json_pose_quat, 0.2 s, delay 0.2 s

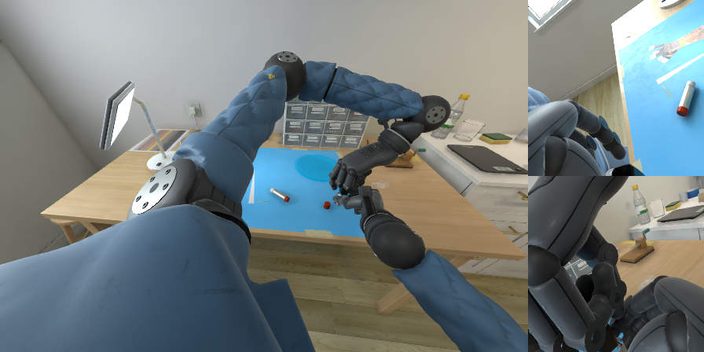R 478 351 114, -15 83 -54, 98 17 0, 23, tips 18 26 124, 25 66 124, 6 65 124, -14 43 56. L 473 351 154, 0 0 -100, 99 -13 0, 24, tips 17 -19 124, 26 -74 125, 6 -44 75, -13 -40 67. Camera 152 84 474, 24 74 -62, 95 -31 0
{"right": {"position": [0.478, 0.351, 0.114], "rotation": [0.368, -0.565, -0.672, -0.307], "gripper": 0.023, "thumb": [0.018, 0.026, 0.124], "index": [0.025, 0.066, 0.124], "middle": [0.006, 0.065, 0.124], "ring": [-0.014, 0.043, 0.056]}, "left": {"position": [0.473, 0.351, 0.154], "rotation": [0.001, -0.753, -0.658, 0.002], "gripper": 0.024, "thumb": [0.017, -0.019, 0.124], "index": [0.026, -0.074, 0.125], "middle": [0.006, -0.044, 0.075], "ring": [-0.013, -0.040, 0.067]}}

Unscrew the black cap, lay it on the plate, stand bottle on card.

{"right": {"gripper": 0.008, "thumb": [0.024, 0.067, 0.105], "index": [0.023, 0.045, 0.116], "middle": [0.006, 0.047, 0.116], "ring": [-0.013, 0.043, 0.056]}, "left": {"position": [0.473, 0.351, 0.153], "rotation": [0.001, -0.752, -0.660, 0.001], "gripper": 0.017, "thumb": [0.017, -0.024, 0.124], "index": [0.026, -0.070, 0.125], "ring": [-0.013, -0.041, 0.067]}}
